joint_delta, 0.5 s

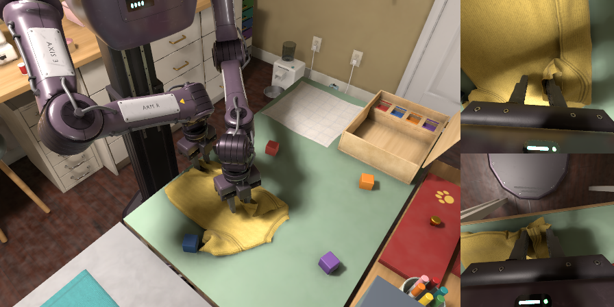R joints 55 16 -107 101 -63 -37 162, 249 11 21, -1 8 -100, -14 99 8, 30. L joints 11 -1 -35 79 -16 -85 37, 444 -3 22, 8 3 -100, 24 97 5, 33. Torso joints 855. Base. Camera 832 -352 759, -54 44 -72, 64 77 -1

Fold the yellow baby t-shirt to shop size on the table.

R513510506524427491551500 L495472498504503495505500 B500500500
